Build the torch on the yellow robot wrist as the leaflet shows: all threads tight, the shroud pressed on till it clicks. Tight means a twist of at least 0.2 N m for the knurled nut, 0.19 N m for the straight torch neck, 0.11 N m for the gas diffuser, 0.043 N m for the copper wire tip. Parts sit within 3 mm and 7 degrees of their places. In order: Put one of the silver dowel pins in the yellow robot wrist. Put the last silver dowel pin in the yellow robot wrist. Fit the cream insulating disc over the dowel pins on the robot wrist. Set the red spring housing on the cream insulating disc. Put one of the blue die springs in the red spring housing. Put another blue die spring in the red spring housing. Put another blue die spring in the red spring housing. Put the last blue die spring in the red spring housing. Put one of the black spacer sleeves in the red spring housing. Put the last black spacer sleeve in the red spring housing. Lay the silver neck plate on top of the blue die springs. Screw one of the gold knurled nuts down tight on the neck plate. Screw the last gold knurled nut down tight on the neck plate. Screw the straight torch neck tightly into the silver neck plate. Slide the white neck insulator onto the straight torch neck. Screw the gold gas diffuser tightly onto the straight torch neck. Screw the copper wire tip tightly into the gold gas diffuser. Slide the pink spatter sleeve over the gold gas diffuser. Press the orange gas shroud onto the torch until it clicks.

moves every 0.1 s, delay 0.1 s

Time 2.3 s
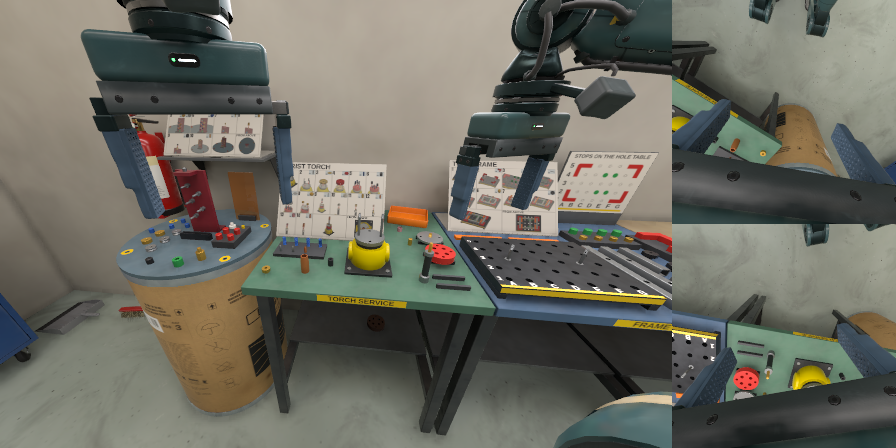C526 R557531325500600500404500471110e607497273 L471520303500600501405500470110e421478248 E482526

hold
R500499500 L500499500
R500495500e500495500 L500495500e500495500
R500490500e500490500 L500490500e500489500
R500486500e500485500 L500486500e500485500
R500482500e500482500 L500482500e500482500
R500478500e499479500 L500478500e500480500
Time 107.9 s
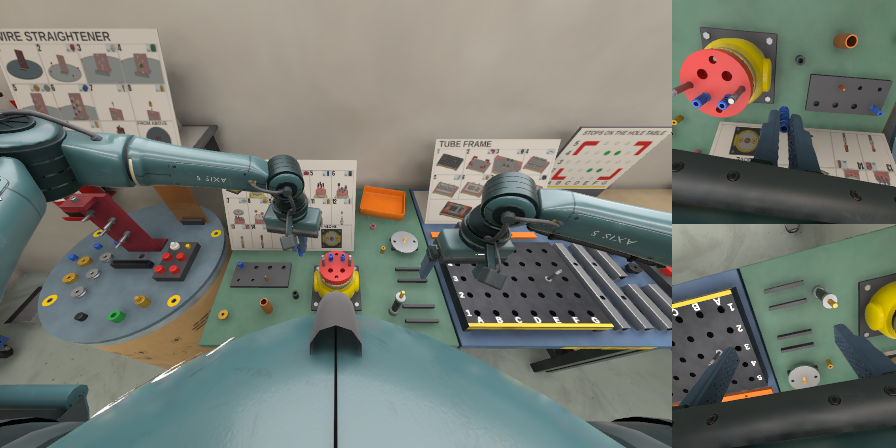C549 R560607307501600501400501501103e624548269 L479612329500600502401499517011e410534306 E500549

L545485488499505500500e537493512
L546498487499505500500e540501511
L542509489500504499500e537507508
L526522493500503499500
L509529497500503500500
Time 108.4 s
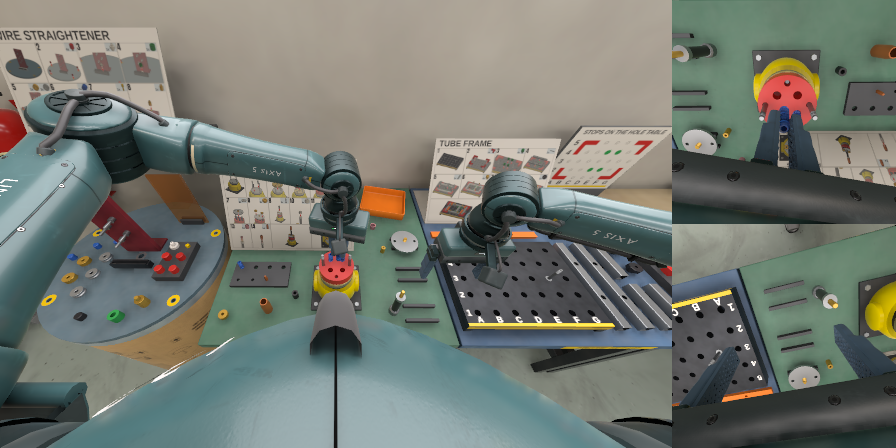C549 R560606307501600501400501501103e624547269 L502609323500600501403499525011e430530312 E500549

L501520500
L500507500
hold
L500500500
hold
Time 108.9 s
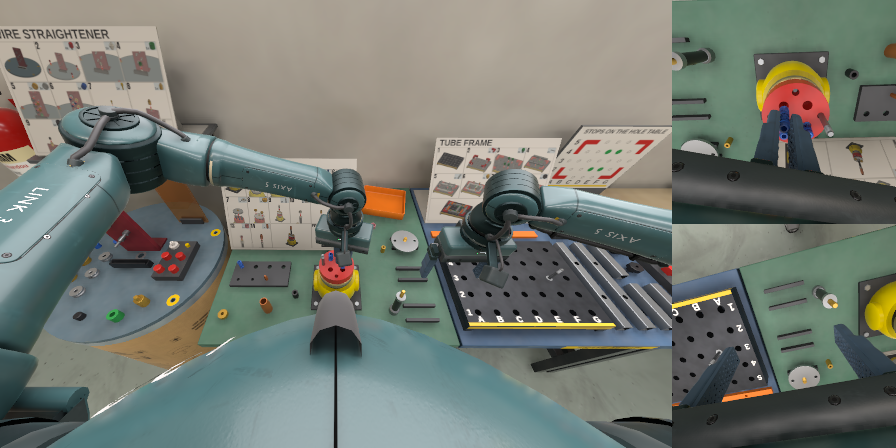C549 R560606307501600501400501502103e625547269 L504616322500600501404499527011e433535313 E500549

hold
hold
L499500501
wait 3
L501505500
L501509500
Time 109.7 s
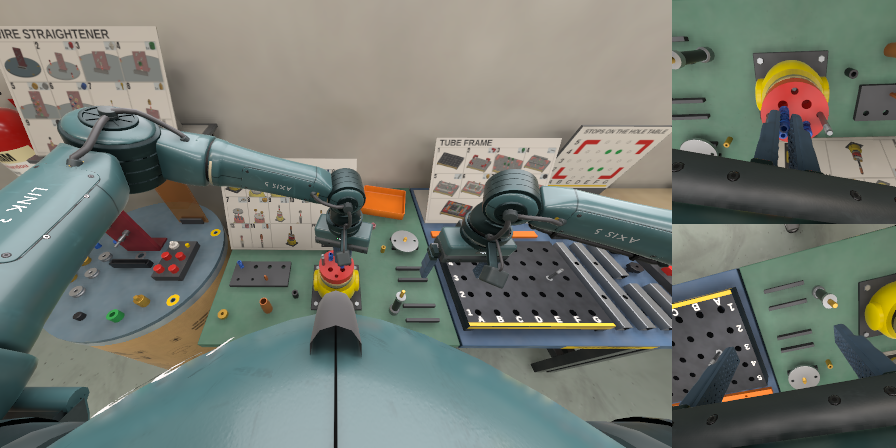C549 R560606307501600501400501501103e625547269 L503616323500600501404499527011e433535313 E500549

L501508500
L500506500
L500505500
L500504500
L500505500
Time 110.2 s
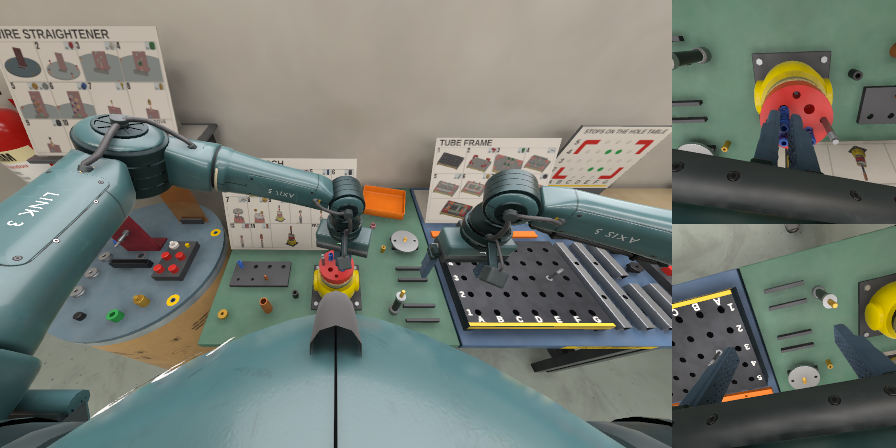C549 R560606307501600501400501501103e625547269 L504620323499600501404499527011e434538313 E500549

L500507500
L500507500
L500507500
L500505500
L500503500
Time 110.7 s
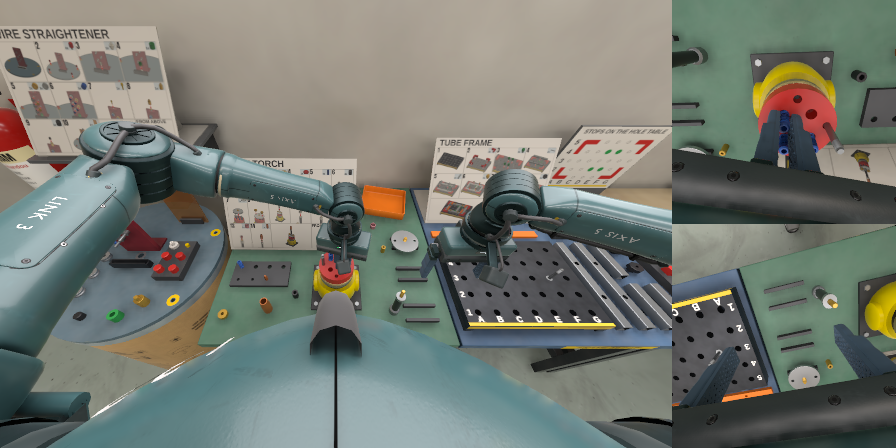C549 R560606307501600501400501502103e625547269 L504623323500600501404499527011e435540313 E500549

hold
hold
L500501500500500500510
L500501500500500500507
hold
hold
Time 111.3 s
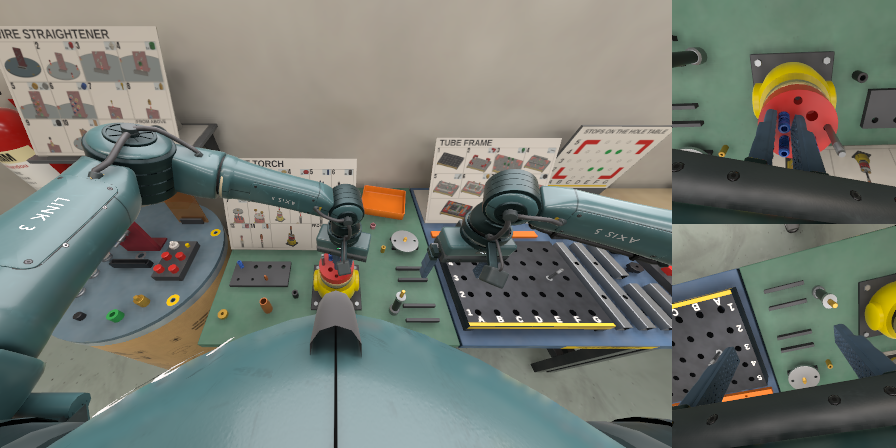C549 R560606307501600501400501502103e625547269 L504624323500600501404499527018e435540312 E500549

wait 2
L500493500
L500485500
L499477500
L496473501500500500513
L479477505
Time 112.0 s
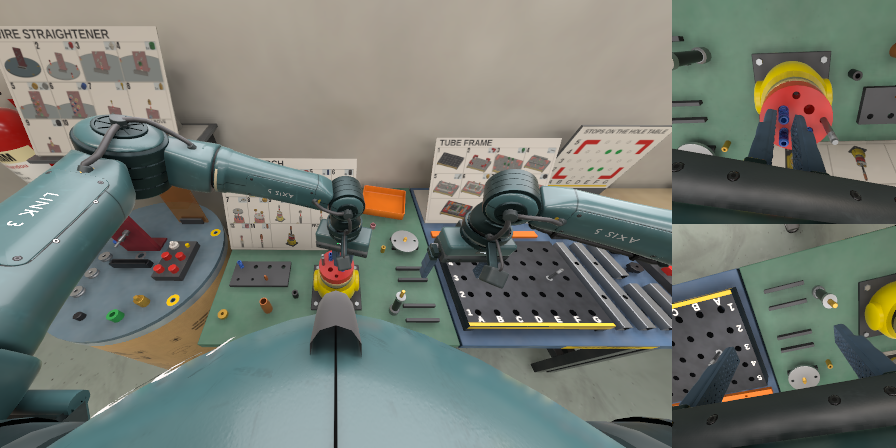C549 R560606307501600501400501501103e625547269 L504618323500600501404499527018e434537312 E500549

L461487509
L451497512500500499500
L449505513
L450512512e461501485
L452518511e467504485
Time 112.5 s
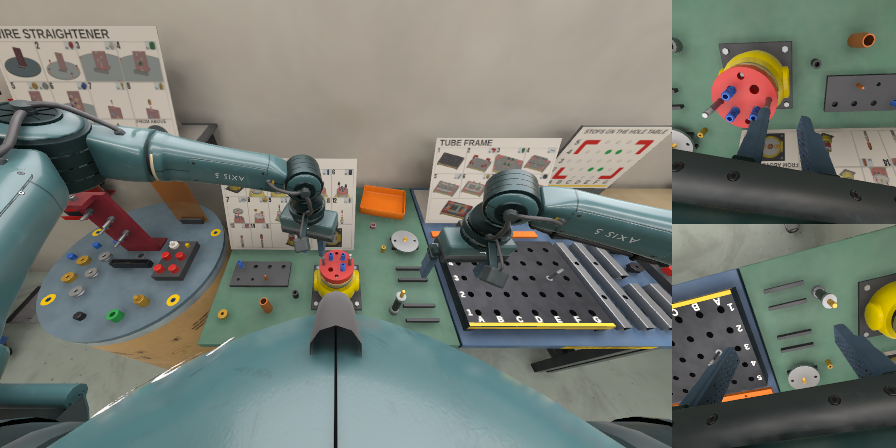C549 R560606307501600501400501501103e625547269 L483612328501600501404500527031e414533308 E500549

L453521512e470508485
L452522512e472508484
L452521512
L453521512500499500500
L453521512
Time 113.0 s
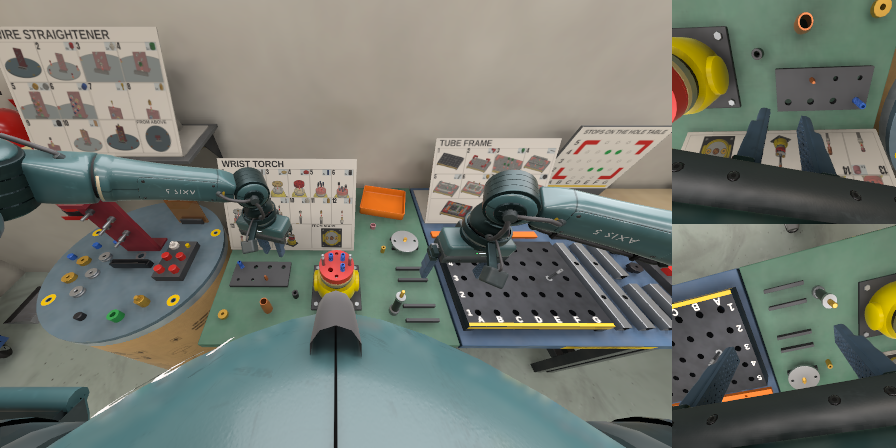C549 R560606307501600501400501502103e625548269 L456624335500600501404500528031e397536299 E500549

L452521512
L452520512
L455522511501500500500
L466525509
L479526506
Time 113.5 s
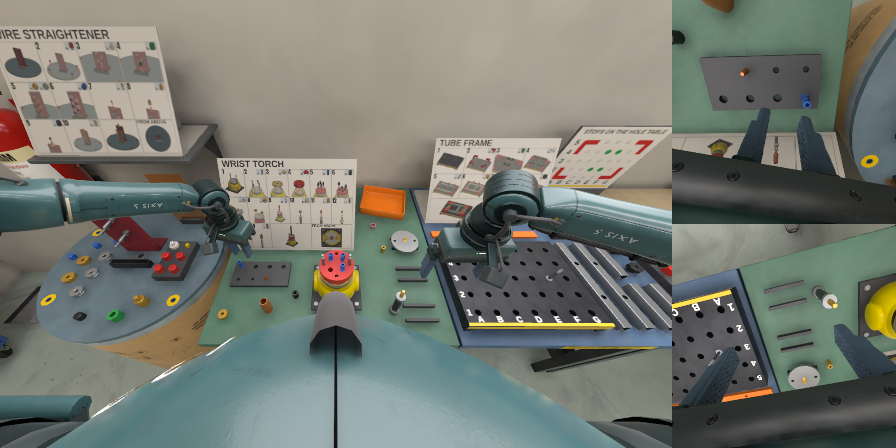C549 R560606307501600501400501501103e625548269 L430636341500600501404500527031e388542291 E500549

L490516503
L497505501
hold
hold
hold
hold
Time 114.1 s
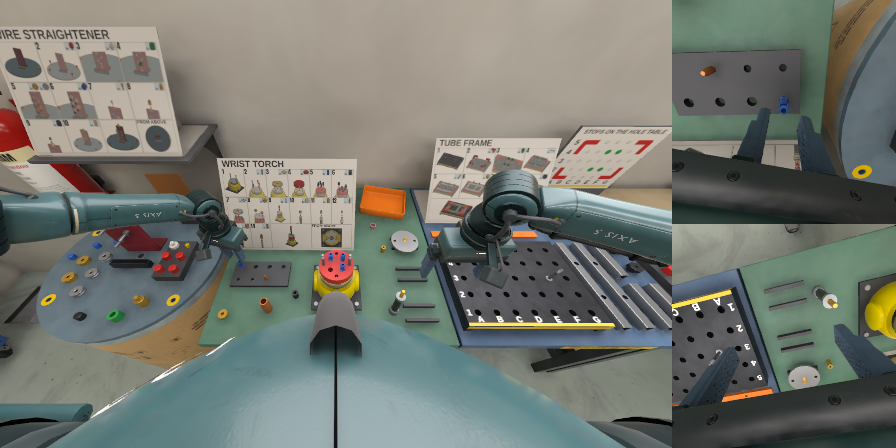C549 R560606307501600501400501502103e625548269 L424643343500600501404500527031e388546290 E500549

L501500499
hold
hold
hold
L500507500
L500515500e506505505
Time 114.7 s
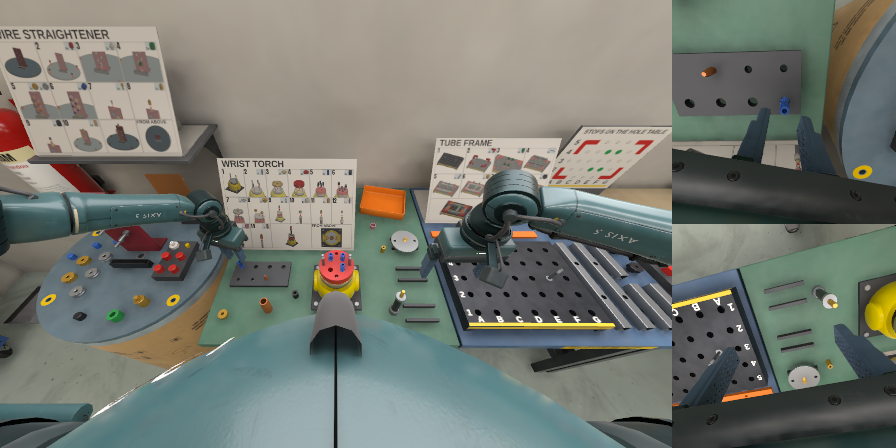C549 R560606307501600501400501501103e625548269 L424643343500600501404500527031e388546291 E500549

L500518500
L500516500
L500513499
L500508500
hold
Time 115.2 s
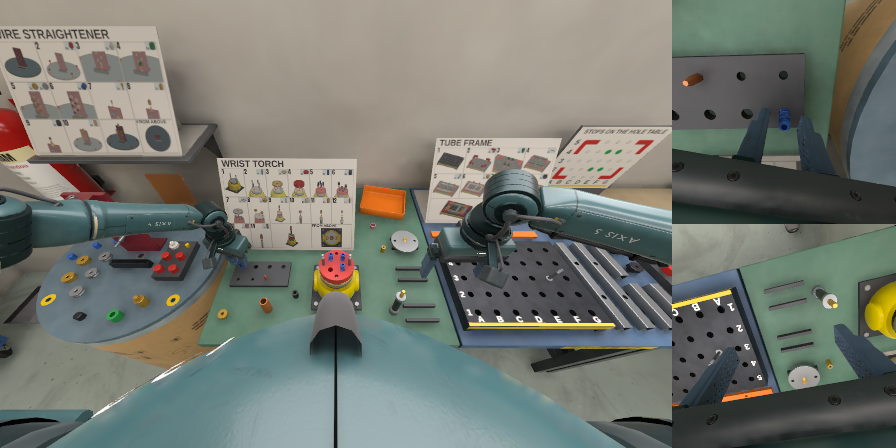C549 R560606307501600501400501501103e625548269 L424651342500600501404500527031e391549292 E500549

hold
hold
L500500500500499500469
hold
L500500500500500500500
hold
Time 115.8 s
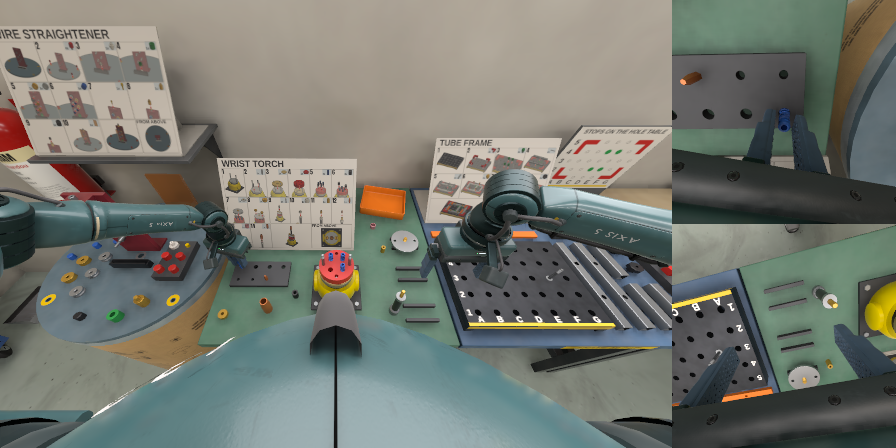C549 R560606307501600501400501502103e625548269 L424652342500600501404500526015e391550293 E500549

hold
hold
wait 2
L500494500
L501487499
L507481498500498500500
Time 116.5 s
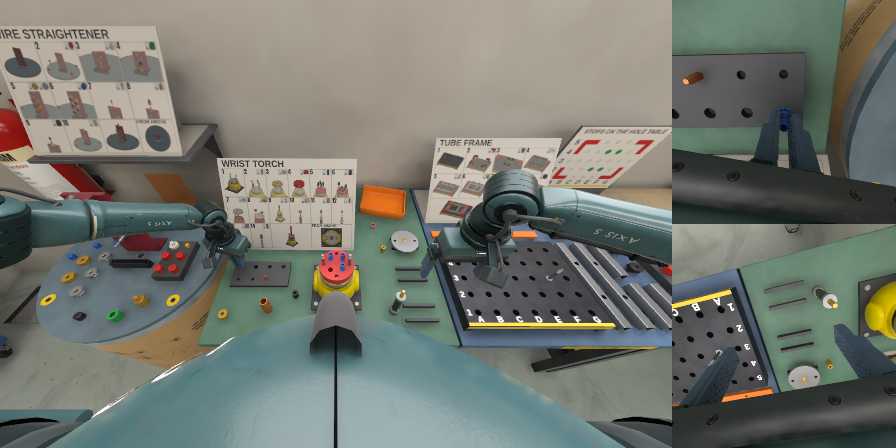C549 R560606307501600501400501502103e625548269 L424650342500600501404500527011e391549292 E500549

L516477496500496500500
L528474492500494500500
L538473489499492500500
L543472489499492500500
L543472489499493500500
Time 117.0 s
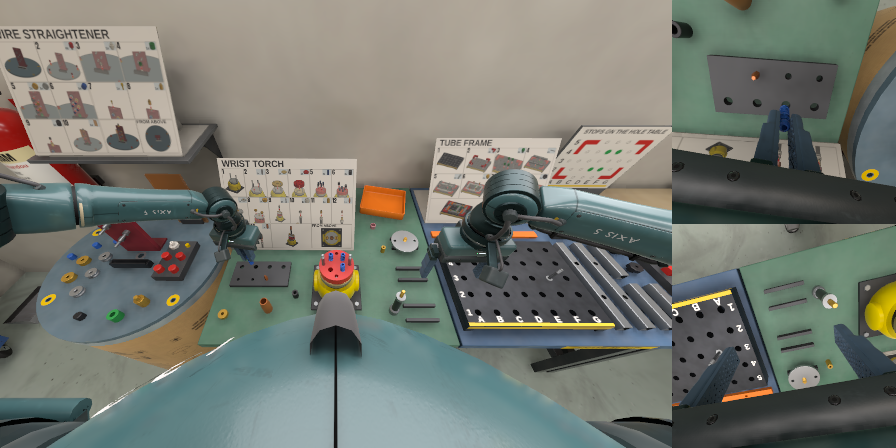C549 R560606307501600501400501502103e625548269 L438636338500600502401500516011e390543293 E500549

L542473488499492500500e516486514
L543473488500492500500
L543473488500492500500
L543472488499492500500
L542472489499493500500
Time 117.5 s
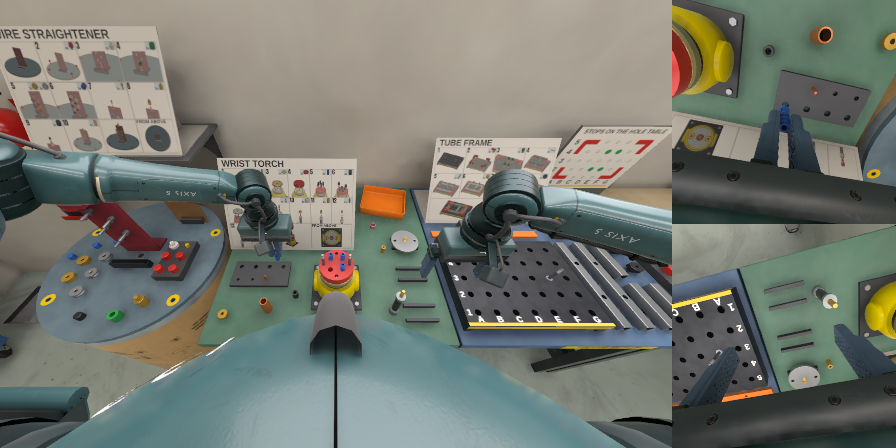C549 R560606307501600501400501502103e625547269 L462621332500600502400500501011e399536300 E500549

L543473489500493500500
L543473488500492500500
L543476488500492500500
L544487489500492500500
L542501489500491499500e538502512
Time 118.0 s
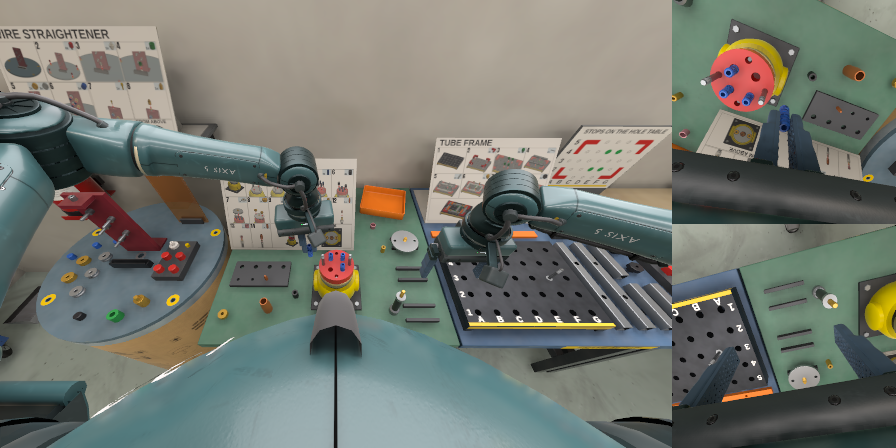C549 R560606307501600501400501501103e625548269 L487607326499600502401500486011e414530308 E500549

L526519493499492499500e524508507
L509529498500494499500e512516504
L501521500e503514502
Le501504499
L500501500500500500500
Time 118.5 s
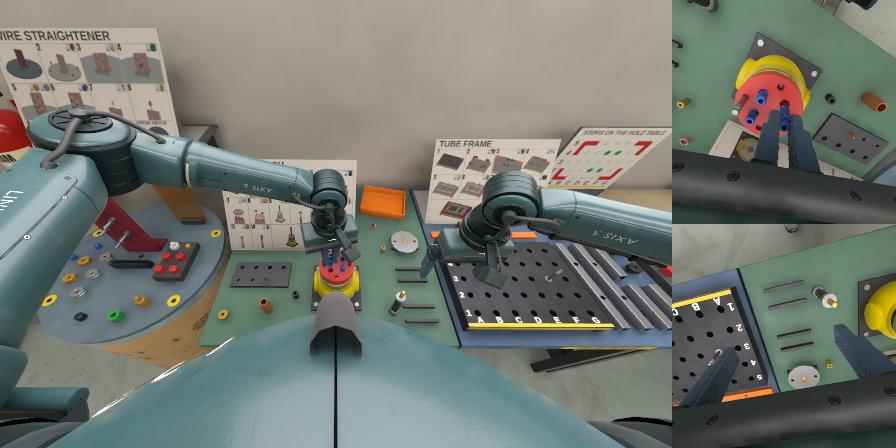C549 R560606307501600501400501502103e625547269 L496616323500600501403500475011e426535311 E500549

hold
L499501500
L499505500
L499509501
L500509501
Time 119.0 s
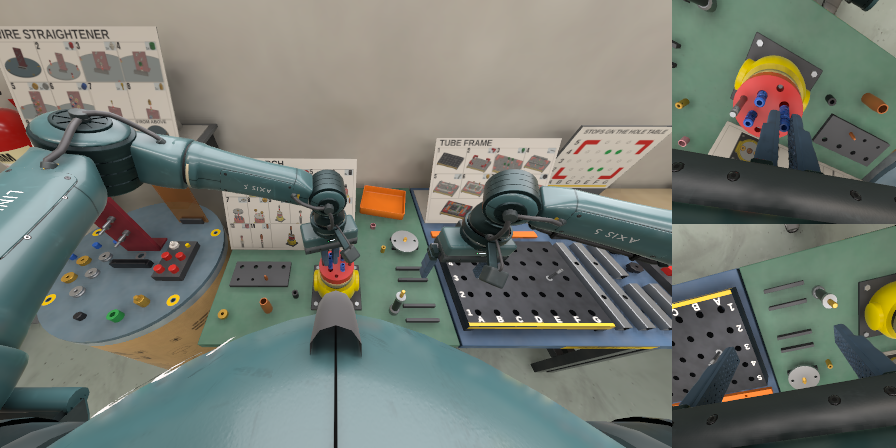C549 R560606307501600501400501501103e625548269 L496617323500600501403500475011e426536311 E500549

L500506500
L500504499
L500504500
L500506500
L500507500
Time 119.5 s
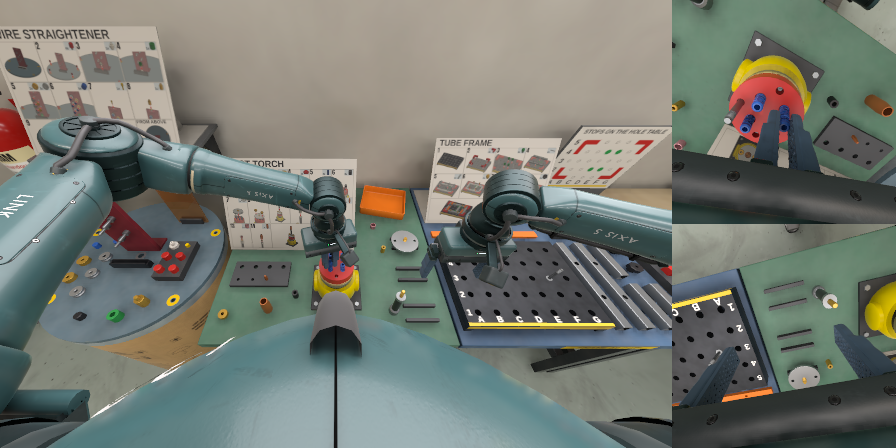C549 R560606307501600501400501502103e625548269 L496620323500600501403500475011e426538311 E500549

L500507500
L500507500
L500505500
L500503500
hold
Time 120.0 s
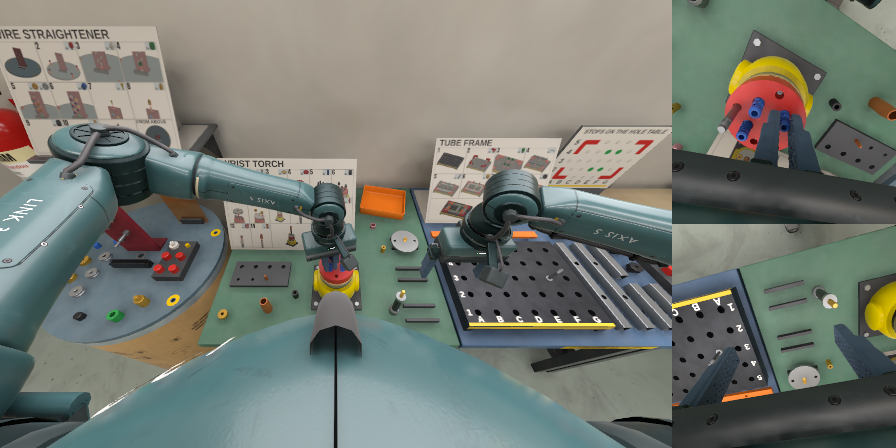C549 R560606307501600501400501502103e625548269 L496624323500600501403500475011e427540311 E500549

hold
L500501500500500500510
L500501500500500500507
hold
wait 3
L500493500
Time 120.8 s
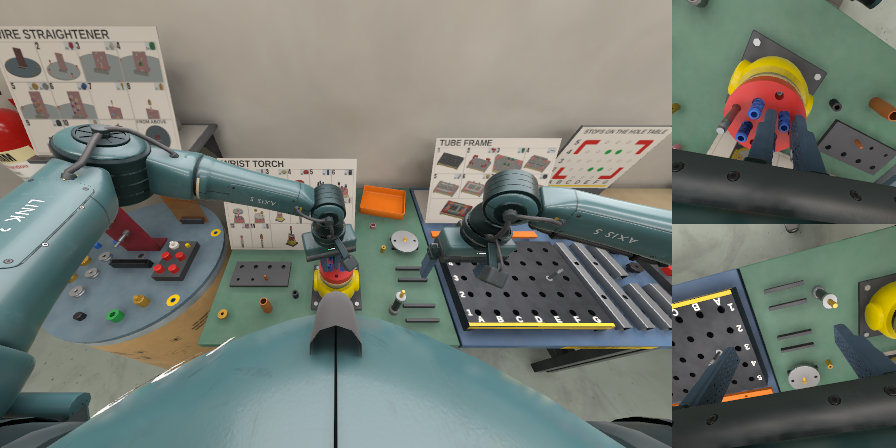C549 R560606307501600501400501501103e625548269 L496624323500600501403500475018e427540311 E500549

L500486500
L500479500
L499475500500501501519
L493479499500507501500
L487488498500514500500
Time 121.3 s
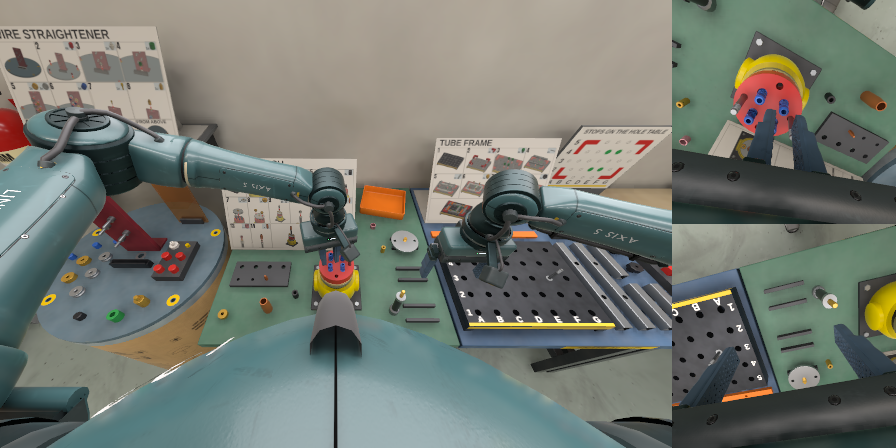C549 R560606307501600501400501502103e625548269 L495614323499600501403500477024e426535311 E500549

L482498497500518500500
L478506497500518500500
L479514498500518500500e485503495
L483521498500518500500e489506497
L485524498500518500500
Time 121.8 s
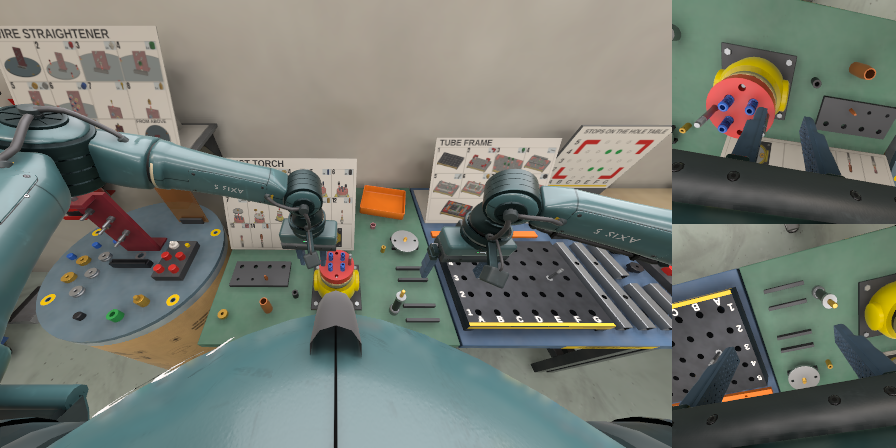C549 R560605307501600501400501501103e625547269 L485616322500600502401500511037e417533309 E500549

L485525498500518500500
L485525498500518500500
L486524498500518500500
L486525498500518501500
L486525499500517501500
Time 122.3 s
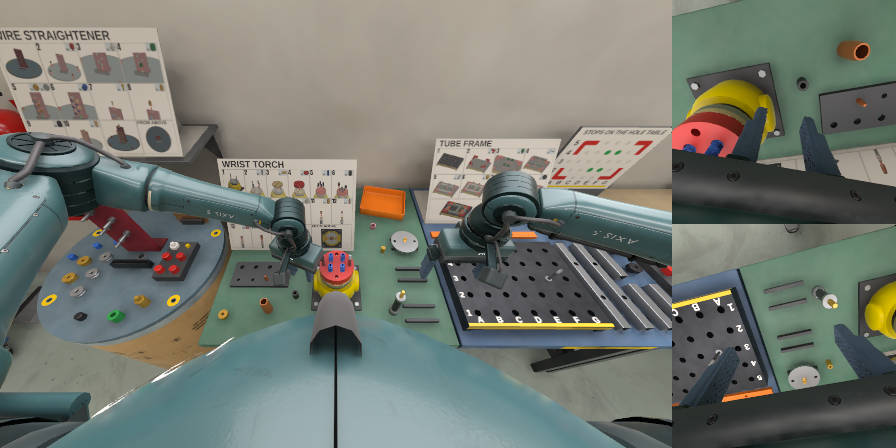C549 R560606307501600501400501501103e625548269 L477631320500600501411499545037e412540307 E500549

L486524499500517500500
L487525498500517500500
L491526499500514500500
L495525500500510500500
L498515500500506500500
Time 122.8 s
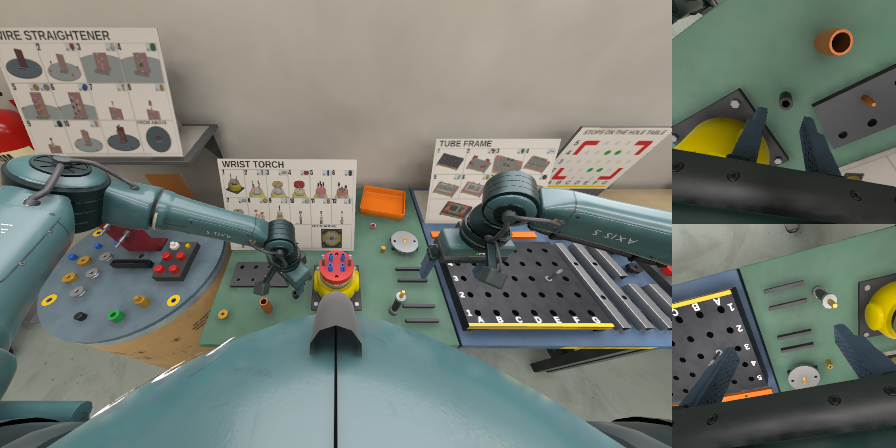C549 R560606307501600501400501501103e625548269 L470645320499600501428499569037e410547305 E500549

L499505499
hold
L500500500
L500501501
L500507500
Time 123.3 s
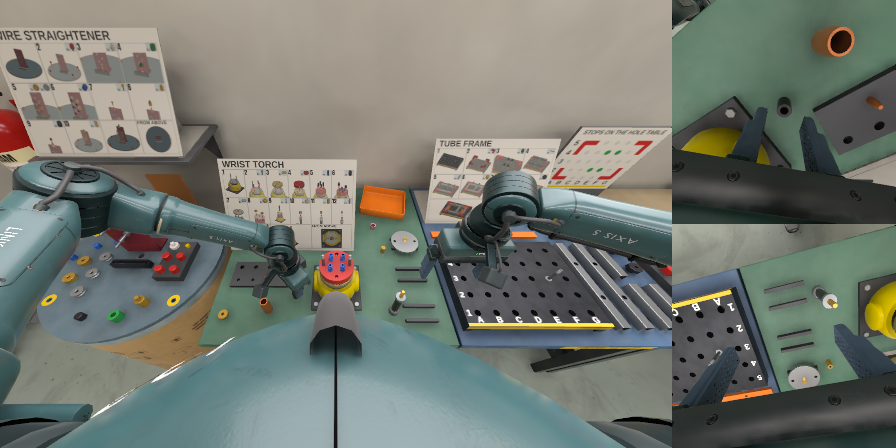C549 R560606307501600501400501501103e625548269 L470648320499600501431499572037e411549305 E500549

L500514499
L500517499
L499517499
L499512499
L500507500
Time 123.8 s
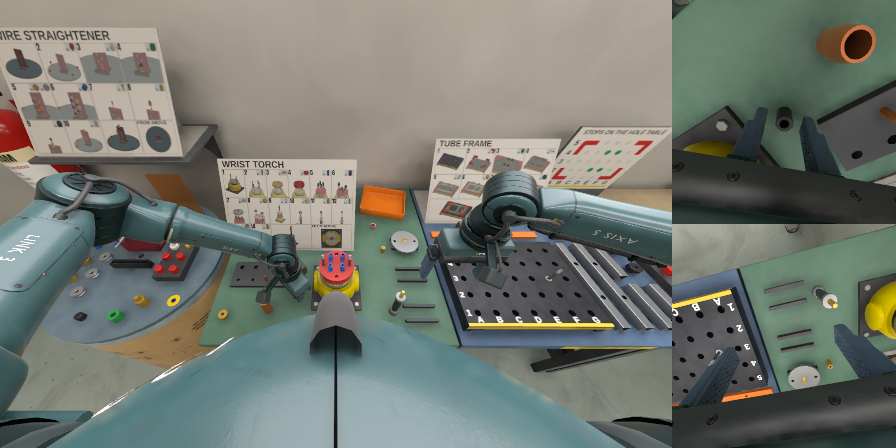C549 R560606307501600501400501501103e625548269 L469656319499600501430499572037e412553305 E500549

hold
L500501500
hold
hold
L500500500501499500463
hold
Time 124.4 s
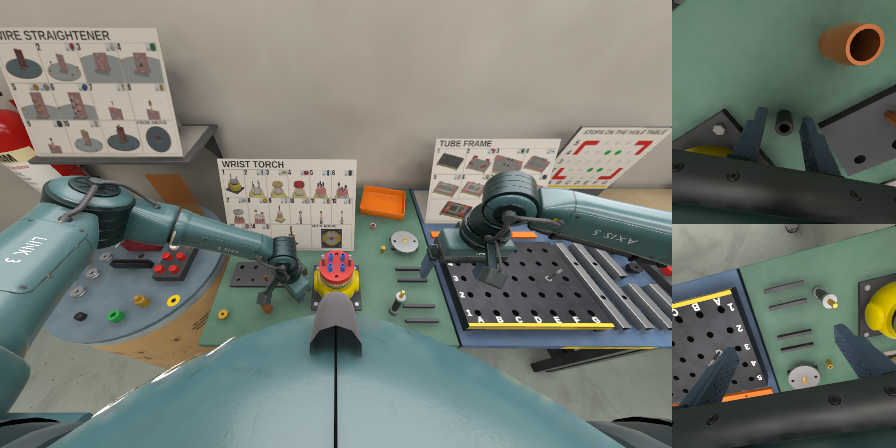C549 R560606307501600501400501501103e625548269 L470657319499600501430499572037e413554305 E500549

L500500500500500500500
hold
hold
hold
hold
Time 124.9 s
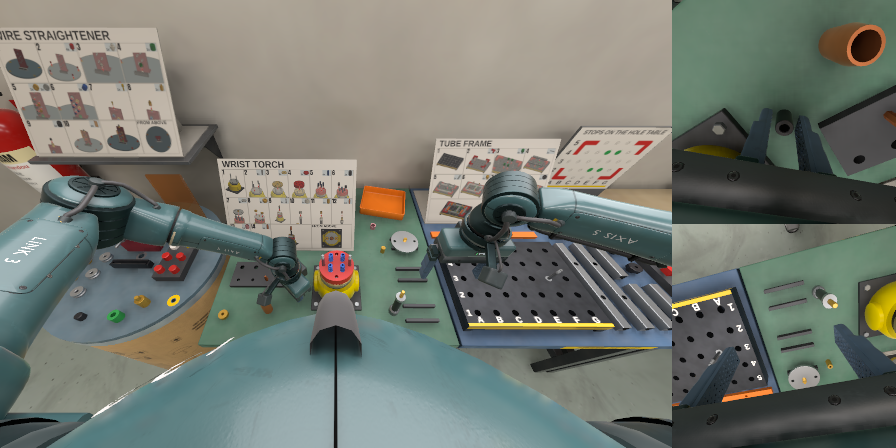C549 R560606307501600501400501501103e625548269 L470657319499600502430498571022e413554305 E500549

hold
hold
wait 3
L500493500500496500500
L500487500500491500500
L500483500500487500500e495489501
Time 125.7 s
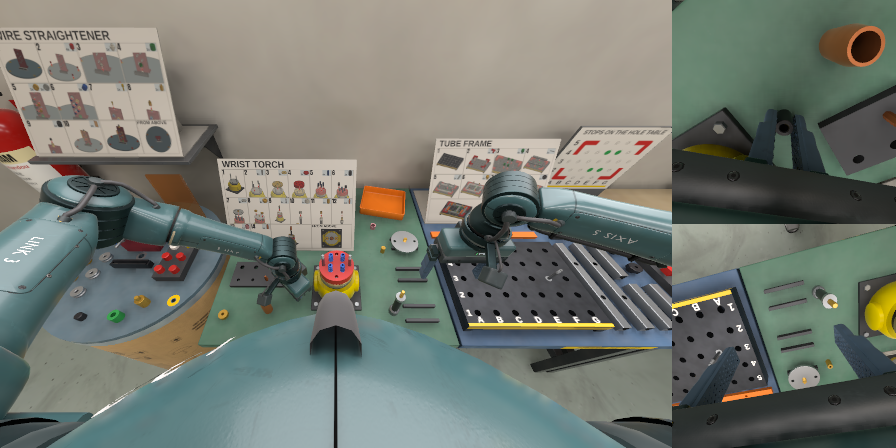C549 R560606307501600501400501501103e625548269 L470656319499600502428498570017e412554305 E500549

L500482500500484500500
L500481500499482500500
L501480500499482500500
L502480500500482500500
L503481501500482500500
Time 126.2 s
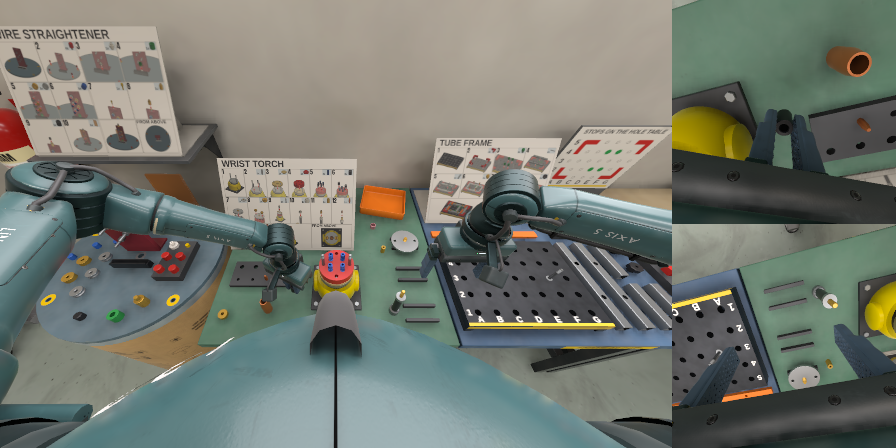C549 R560606307501600501400501501103e625548269 L470645319499600501411499545017e409548305 E500549

L504481501500482500500
L505481501500481500500
L505482500500482500500
L506482501500482500500
L507482501500482500500
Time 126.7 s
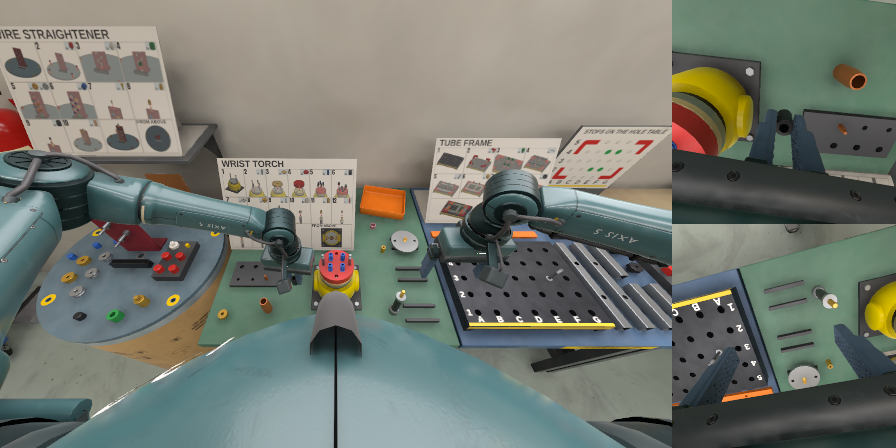C549 R560606307501600501400501502103e625548269 L472634320499600502401499511017e407544304 E500549

L508482502500482500500
L509482502500482500500
L509482502500482499500
L509483502500482499500
L509483501499482500500
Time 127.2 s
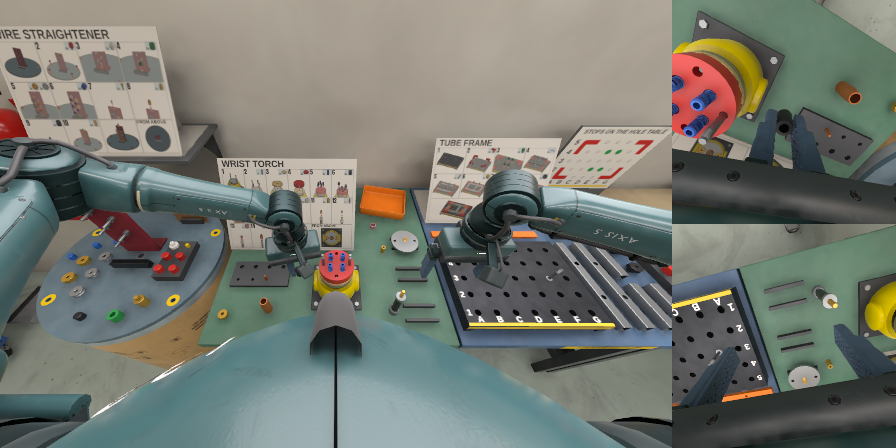C549 R560606307501600501400501502103e625548269 L477624321500600502403500475017e409541305 E500549

L510483501500482500500
L509483502500482500500e508490504
L509483502500482500500
L510484502500482500500
L513486502500482500500
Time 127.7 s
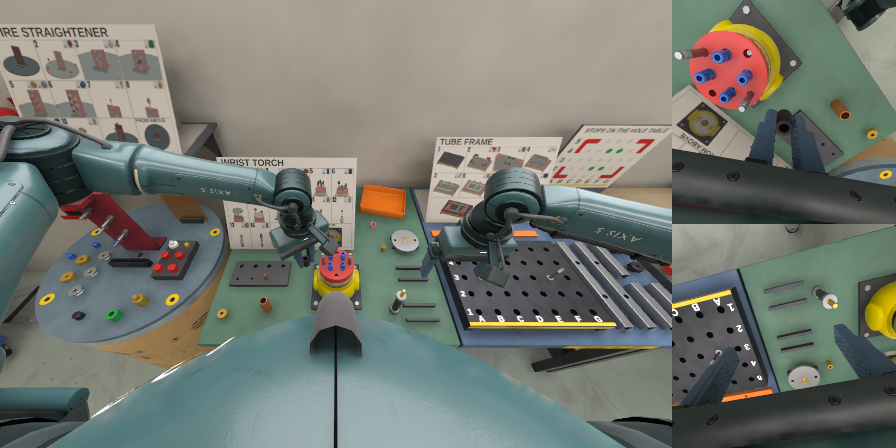C549 R560605307501600501400501501103e625547269 L482614322500600501418500443017e412535307 E500549

L514489503500482500500
L516492504500481500500
L518495504500481500500
L519497504500482499500
L519497503500482499500
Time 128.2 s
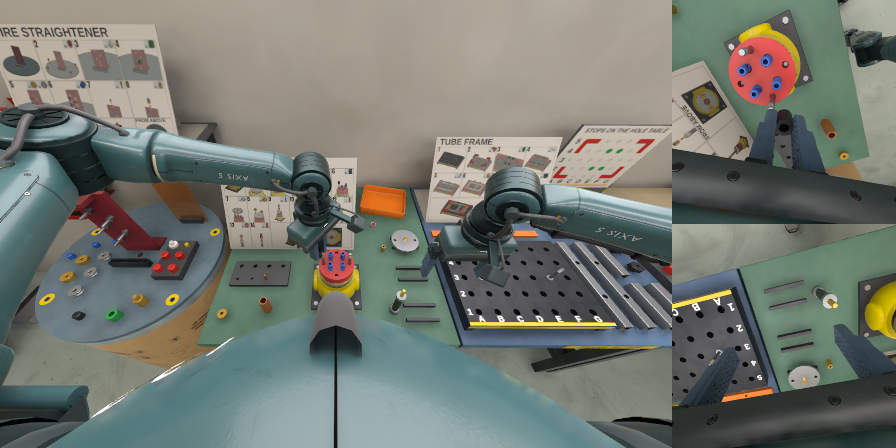C549 R560605307501600501400501502103e625547269 L490608323499600501443501418017e419534310 E500549

L519497503500482500500
L520497504500482500500
L520498504500482500500
L519498504501482500500
L519497504501482500500
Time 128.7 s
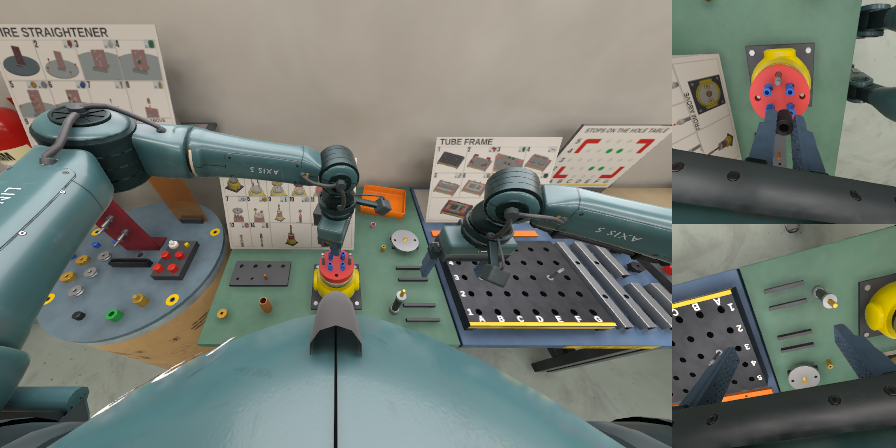C549 R560605307501600501400501502103e625547269 L501607325500600501475501403017e429534312 E500549

L517497503500483499500
L511499502500490499500
L504500501500497500500
hold
hold
